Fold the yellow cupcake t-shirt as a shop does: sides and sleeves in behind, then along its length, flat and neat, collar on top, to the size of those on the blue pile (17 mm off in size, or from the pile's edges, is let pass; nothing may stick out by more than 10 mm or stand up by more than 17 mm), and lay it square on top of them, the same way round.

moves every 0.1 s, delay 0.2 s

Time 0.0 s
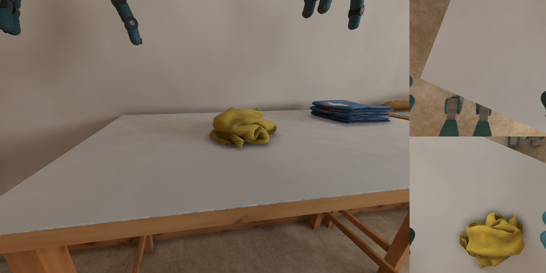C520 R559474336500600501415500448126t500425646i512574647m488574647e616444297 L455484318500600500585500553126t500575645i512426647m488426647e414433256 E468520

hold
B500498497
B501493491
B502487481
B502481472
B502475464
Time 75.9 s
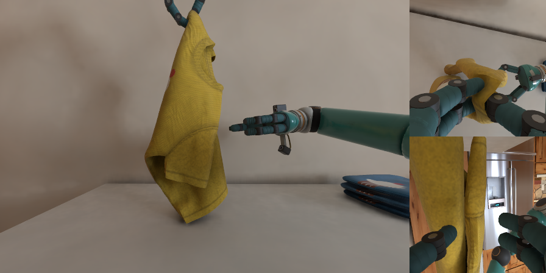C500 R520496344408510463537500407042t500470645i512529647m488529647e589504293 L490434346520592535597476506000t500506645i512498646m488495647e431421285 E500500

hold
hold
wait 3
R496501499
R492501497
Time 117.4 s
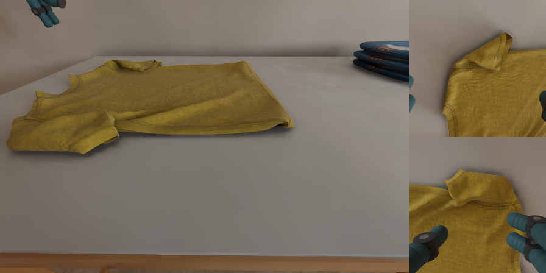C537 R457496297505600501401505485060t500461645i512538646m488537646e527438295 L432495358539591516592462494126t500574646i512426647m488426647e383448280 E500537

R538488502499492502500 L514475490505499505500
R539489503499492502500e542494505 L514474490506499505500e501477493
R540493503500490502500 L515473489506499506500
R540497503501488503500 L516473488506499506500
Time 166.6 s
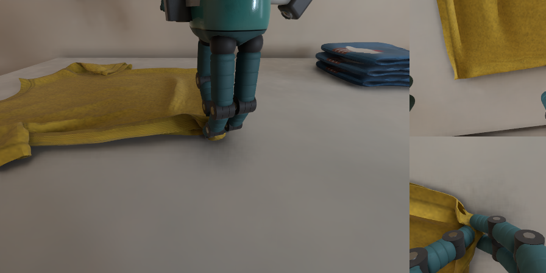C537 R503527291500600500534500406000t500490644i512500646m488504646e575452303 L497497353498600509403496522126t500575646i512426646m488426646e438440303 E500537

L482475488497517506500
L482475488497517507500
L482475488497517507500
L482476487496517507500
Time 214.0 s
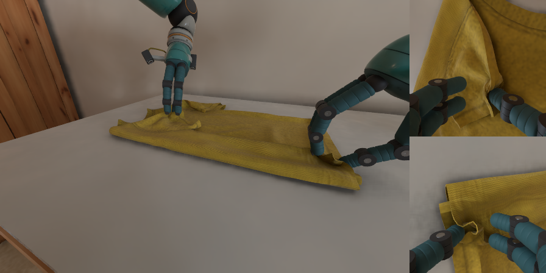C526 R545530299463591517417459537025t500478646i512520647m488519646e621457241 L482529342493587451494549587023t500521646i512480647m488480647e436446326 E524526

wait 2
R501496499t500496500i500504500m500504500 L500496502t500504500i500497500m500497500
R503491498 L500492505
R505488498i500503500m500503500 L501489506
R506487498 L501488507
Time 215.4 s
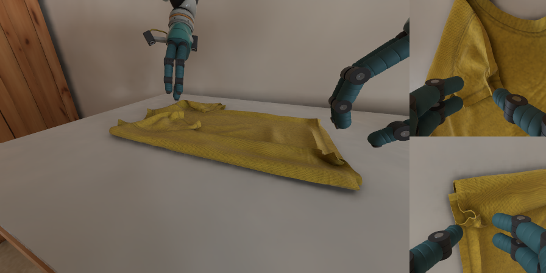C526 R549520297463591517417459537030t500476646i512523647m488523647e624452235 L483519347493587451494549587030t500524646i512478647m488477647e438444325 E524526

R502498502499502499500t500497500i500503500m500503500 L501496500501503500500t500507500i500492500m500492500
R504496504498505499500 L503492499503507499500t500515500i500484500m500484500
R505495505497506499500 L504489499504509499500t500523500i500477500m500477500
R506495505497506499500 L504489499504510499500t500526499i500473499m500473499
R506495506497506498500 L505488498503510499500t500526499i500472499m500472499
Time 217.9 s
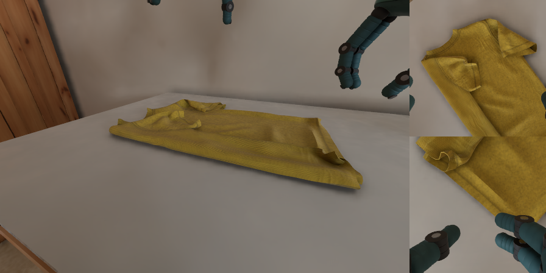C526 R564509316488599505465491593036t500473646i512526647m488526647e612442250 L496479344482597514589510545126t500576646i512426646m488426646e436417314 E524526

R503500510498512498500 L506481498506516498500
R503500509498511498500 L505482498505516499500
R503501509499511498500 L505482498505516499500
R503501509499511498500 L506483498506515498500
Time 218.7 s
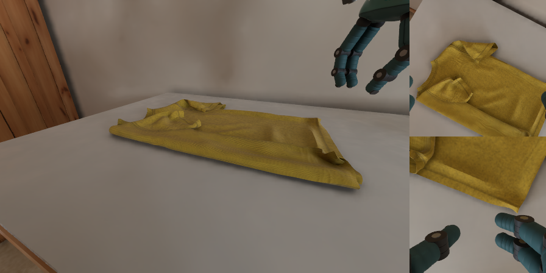C526 R567510324495600503497497600036t500473646i512526647m488526647e605442256 L501463343500593536600501499126t500576646i512426646m488426646e428414310 E524526

R501502507499509498500 L504486498504512499500
R501501507499508499500 L504487499504512499500e494505502
R501502506499508499500 L504487499504512499500e493507503
R501503506499507499500 L503488499504511499500
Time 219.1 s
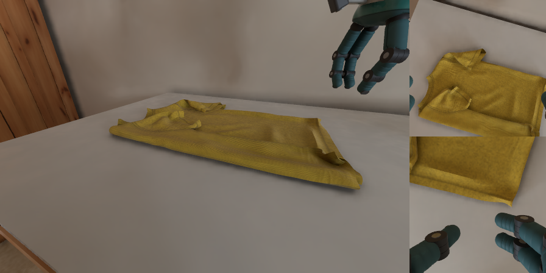C526 R568511328497600502510498599036t500473646i512526647m488526647e602442259 L503457342509590542598500480126t500576646i512426646m488426646e425414309 E524526

R501502506499507499500 L503489499503510499500
R500502506499506499500 L503490499503509499500
R500502505499505499500e492498506 L503491499503507499500
R500501503499503499500 L501495499502504499500
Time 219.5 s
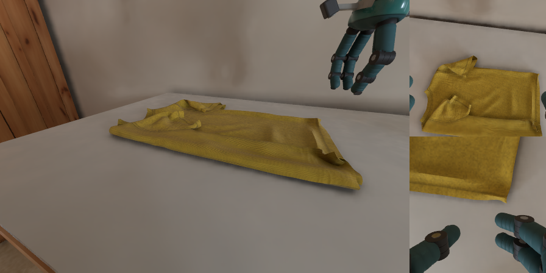C526 R568512330499600500521500598036t500473646i512526647m488526647e600443262 L505452341517588544593500464126t500576646i512426646m488426646e422416309 E524526

L500498500
hold
hold
R500501500t500501500i500499500m500499500 L500503502499498500500t500495500i500505500m500505500
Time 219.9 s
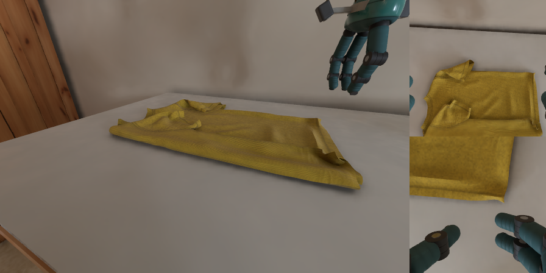C526 R568512331500600499525501597036t500473646i512526647m488526647e597443263 L505449341521587546591500459126t500576646i512426646m488426646e421416309 E524526

R500502501501501500500 L499506504497496500500t500488500i500513500m500513500
R500503502 L498508506497495499500t500489500i500513500m500512500
R500502502500501500500 L498508506497494499500t500490499i500512500m500512500
R499502502 L498508506497493499500t500493500i500512500m500512500
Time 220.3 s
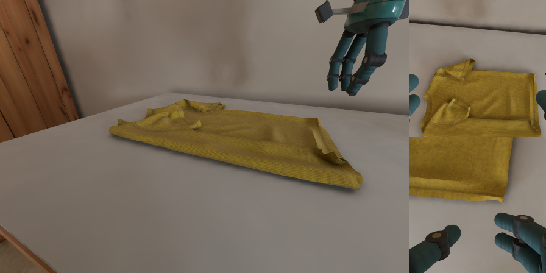C526 R568512331500600500525500597034t500474646i512525647m488525647e597443263 L505451342519588544593499463115t500567646i512435647m488435647e422417309 E524526

R499503502500501500500 L499509507496493499500t500494500i500512500m500512500
R499504502500501500500 L499510507496493499500t500494500i500512500m500512500
R499503502500501500500 L498511507496492499500t500493500i500512500m500512500
R499503502500501500500 L498512508496492499500t500492499i500512500m500512500
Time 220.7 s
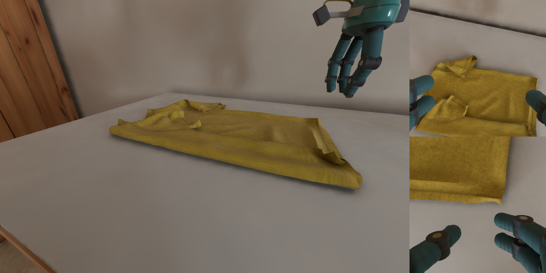C526 R568514332500600500527500596034t500474646i512525647m488525647e597444264 L504455345516590541596495473092t500558646i512449647m488449647e423418311 E524526

R500503503500501500500 L498514508496492499500t500491500i500512500m500512500
R500504503500501500500 L498515508495491499500t500491500i500512500m500512500
R499504503500502500500 L498515508495491499500t500491500i500512500m500512500
R499504503 L498517508495491499500t500491500i500512500m500512500e504502503
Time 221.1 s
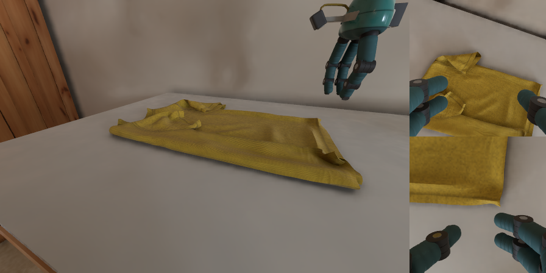C526 R567515333500600500528500596034t500474646i512525647m488525647e596445265 L503461349512592537599493485069t500549646i512463647m488463647e424420312 E524526

R499503502500501500500 L498518508495490499500t500490500i500505500m500505500
R499503502500501500500 L498518508495490499500t500488500i500505500m500505500
R499505503500502500500 L498520508495490499500t500488500m500503500
R499504504 L498520509495490499500i500501500m500501500
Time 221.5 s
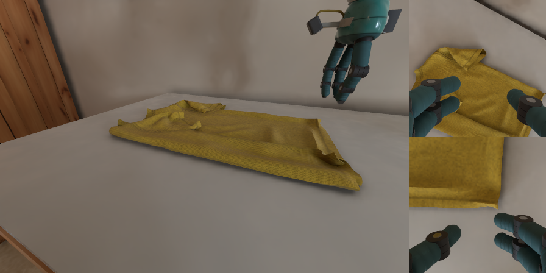C526 R567517334500600500530500595034t500474646i512525647m488525647e595446266 L502469352509595531600491500046t500537646i512474647m488474647e426422314 E524526

R500504503500501500500 L498521508495490499500t500493498i500507498m500508498
R500504503500502500500 L498522508495489498500t500497500i500501500m500501500
R499504503 L499522508495489498500t500494498i500504499m500504499
R499504503500501499500 L498522508494490499500t500487497i500508498m500508498
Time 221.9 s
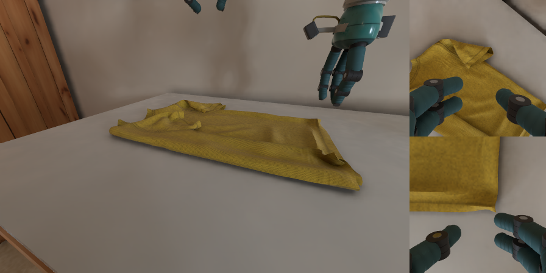C526 R567519336500600500532500595034t500474646i512525647m488525647e594447267 L501478355506597525598490517031t500526645i512479646m488479646e427425316 E524526

R499504503500502499500 L498523508494490499500t500499500i500500501m500500501
R499504503 L499523508495490499500t500503502i500496501m500496501
R499504503500501500500 L499523507495490499500
R499504503501501500500 L499523506495490499500e503507503
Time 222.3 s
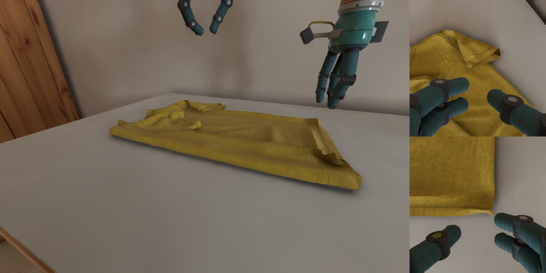C526 R566520337500600500535500594034t500474646i512525647m488525647e592449268 L500488359504598517594490533021t500520644i512482646m488482646e429430319 E524526

R499504503501502500500 L498523506495490498500
R499503502 L498522506496491499500
R499503503500501500500 L499523506496492500500
R499503503500501500500 L500523505497493500500
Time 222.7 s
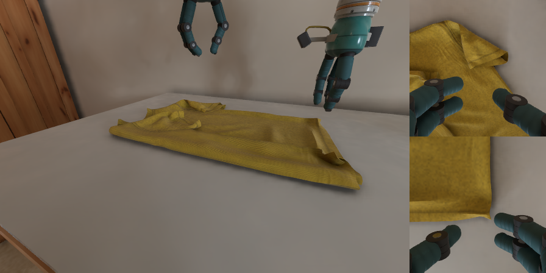C526 R566522339501600500537499593034t500474646i512525647m488525647e591450269 L500498361504599510587491548030t500524646i512477646m488477647e431433321 E524526

R499504502500501500500 L499523505497494500500
R499503502500501500500 L499523505497494501500
R499503502500501500500 L499523504498494501500
R500503502500501500500 L500522504498495501500
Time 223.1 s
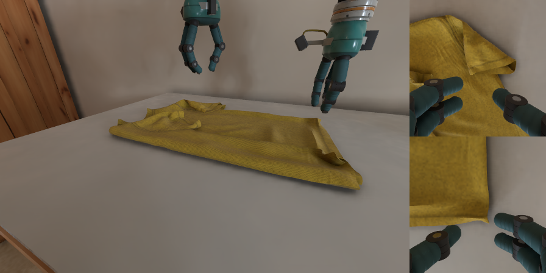C526 R565523340501600500538499592034t500474646i512525647m488525647e590451270 L499508364503600505582495557030t500524646i512477646m488477647e433438323 E524526

R500503502500501500500 L499521504498495501500
R500503502500501500500 L500520503498495500500
R499503502500501500500 L500519503498496500500
R499502502500501500500 L500518503498496501500
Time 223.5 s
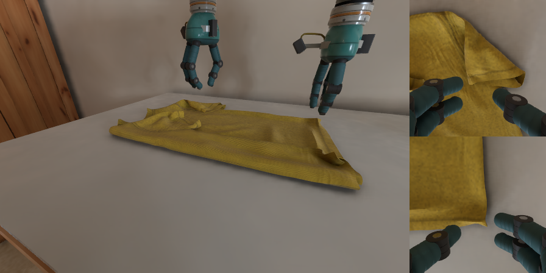C526 R565525340500600500540500592034t500474646i512525647m488525647e589452270 L499517365501600502577498564030t500524646i512477646m488477647e436443325 E524526

R500501502500501500500 L500516502499497501500
R500501501 L500509501500498500500
hold
L499499500500500500500
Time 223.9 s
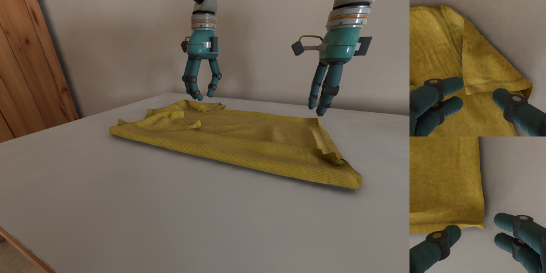C526 R565526341500600500541500591034t500474646i512525647m488525647e588453271 L499525366500600500574500567030t500524646i512477646m488477647e439447326 E524526

hold
L500500500
R500502500 L500503500e502498500
R500505500 L499506500500499500500
R500508499 L499508500
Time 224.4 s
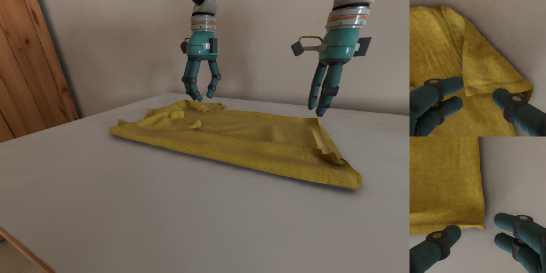C526 R565526341500600500541500591034t500474646i512525647m488525647e588453271 L499525366500600500574500568030t500524646i512477646m488477647e439448326 E524526

R500508499 L498510501500499500500
R500509500 L498510501500499500500
R499509500 L498509500500498500500
R499508500 L498509500
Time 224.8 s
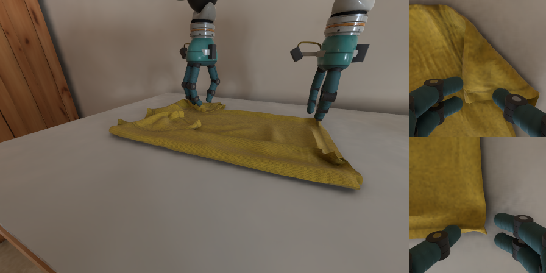C526 R565529341500600500541500591034t500474646i512525647m488525647e588455271 L498529366500600500573500569030t500524646i512477646m488477647e439448326 E524526

R500506500 L498507500
L499504500
hold
hold
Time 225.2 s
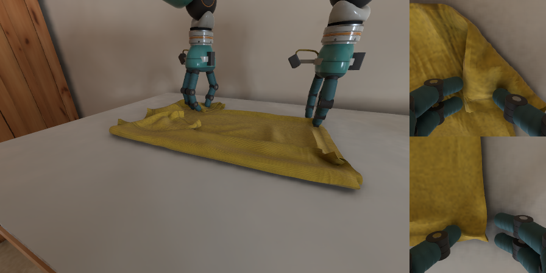C526 R565532341500600500541500591034t500474646i512525647m488525647e588457272 L497532366500600500571500570030t500524646i512477646m488477647e439450327 E524526

hold
L501500500t500497499i500502500m500502500
L501500501t500491497i500506498m500506498
L501500501t500483494i500512496m500512496
L501500501t500477490i500518494m500518494
L502500501t500476488i500520493m500520493
Lt500483491i500516494m500516494
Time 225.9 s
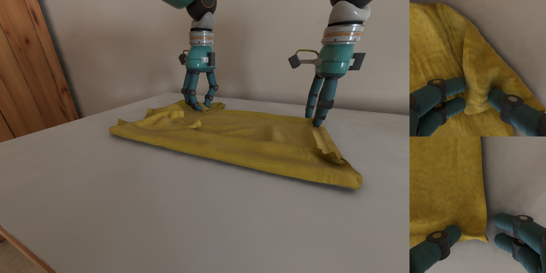C526 R565532341500600500541500591034t500474646i512525647m488525647e588457272 L498532367500600500572500570016t500516643i512482645m488482645e439450327 E524526

L501500501t500488495i500512496m500512496
L501501501t500487494i500513495m500513495
L501501501t500485493i500514494m500514494
L501500501t500484491i500516493m500516493
